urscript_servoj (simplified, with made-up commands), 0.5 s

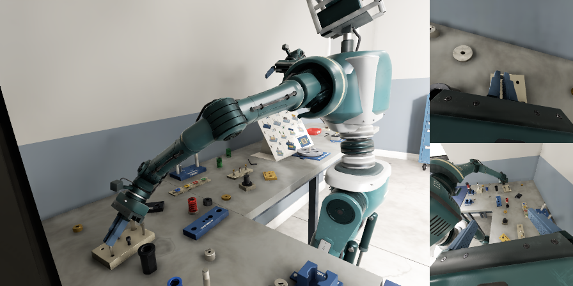R joints 57 36 -12 117 -65 91 -24, 358 -105 466, -5 90 -44, 99 11 11, 110. L joints 50 80 -83 67 -137 59 107, 347 763 71, -2 71 -70, 100 2 0, 7. Torso joints 496. Base. Camera -282 925 461, 71 -66 -24, -69 -72 -8
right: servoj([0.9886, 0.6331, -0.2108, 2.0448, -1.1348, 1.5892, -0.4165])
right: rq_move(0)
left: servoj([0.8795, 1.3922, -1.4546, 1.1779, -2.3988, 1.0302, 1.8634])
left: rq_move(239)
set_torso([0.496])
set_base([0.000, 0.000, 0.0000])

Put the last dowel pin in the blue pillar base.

left: servoj([0.9664, 1.5014, -1.3608, 1.4795, -2.3625, 1.1559, 1.6577])
left: rq_move(255)
